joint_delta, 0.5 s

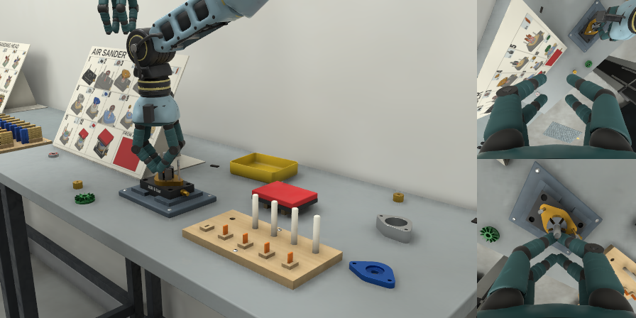R joints 72 16 -117 105 -119 66 -26, 309 -16 965, 2 -1 -100, 59 -81 1, 0, tips 19 -6 132, 19 8 131, -19 6 130, -19 -5 130. L joints 103 60 -101 129 -85 86 -72, 372 191 1212, 0 0 -100, -76 -65 0, 28, tips 18 22 131, 19 -22 131, -19 -22 131, -19 22 131. Torso joints 931. Base. Camera -238 -785 1258, 67 68 -29, 71 -70 -1

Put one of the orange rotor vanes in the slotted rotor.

R499497501499500501502507t500495500i500506500m500505500r500496500 L500500500500500500500501t500499499i500500499m500500500r500500500 B500500500
